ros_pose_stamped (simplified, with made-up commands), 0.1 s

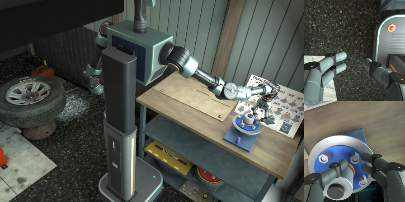R 485 -642 1002, 0 1 -100, -19 -98 -1, 25, tips 0 -21 146, 12 20 147, -12 21 147. L 104 329 660, -2 12 -99, -8 -99 -12, 30, tips 0 24 145, 12 -23 147, -12 -23 147. Base. Camera -906 -781 2028, 64 45 -62, 61 -79 6
right_pose: {position: {x: 0.4850, y: -0.6420, z: 1.0018}, orientation: {x: -0.995, y: 0.097, z: 0.000, w: 0.004}}
right_gripper: {position: 0.0245}
right_thumb: {thumb_x: 0.0000, thumb_y: -0.0211, thumb_z: 0.1456}
right_index: {index_x: 0.0115, index_y: 0.0205, index_z: 0.1469}
right_middle: {middle_x: -0.0115, middle_y: 0.0205, middle_z: 0.1468}
left_pose: {position: {x: 0.1040, y: 0.3289, z: 0.6597}, orientation: {x: -0.997, y: 0.041, z: 0.011, w: 0.061}}
left_gripper: {position: 0.0295}
left_thumb: {thumb_x: 0.0000, thumb_y: 0.0240, thumb_z: 0.1454}
left_index: {index_x: 0.0115, index_y: -0.0227, index_z: 0.1467}
left_middle: {middle_x: -0.0115, middle_y: -0.0227, middle_z: 0.1467}
base: {forward: 0.0000, left: 0.0000, turn_left: 0.000}

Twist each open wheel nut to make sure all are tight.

right_pose: {position: {x: 0.4828, y: -0.6444, z: 1.0013}, orientation: {x: -0.993, y: 0.117, z: 0.000, w: 0.004}}
right_gripper: {position: 0.0248}
right_thumb: {thumb_x: 0.0000, thumb_y: -0.0208, thumb_z: 0.1454}
right_index: {index_x: 0.0115, index_y: 0.0199, index_z: 0.1468}
right_middle: {middle_x: -0.0115, middle_y: 0.0199, middle_z: 0.1469}
left_pose: {position: {x: 0.1046, y: 0.3290, z: 0.6596}, orientation: {x: -0.997, y: 0.041, z: 0.011, w: 0.061}}
left_gripper: {position: 0.0297}
left_thumb: {thumb_x: 0.0000, thumb_y: 0.0243, thumb_z: 0.1455}
left_index: {index_x: 0.0115, index_y: -0.0230, index_z: 0.1468}
left_middle: {middle_x: -0.0115, middle_y: -0.0230, middle_z: 0.1468}
base: {forward: -0.0001, left: -0.0002, turn_left: 0.000}
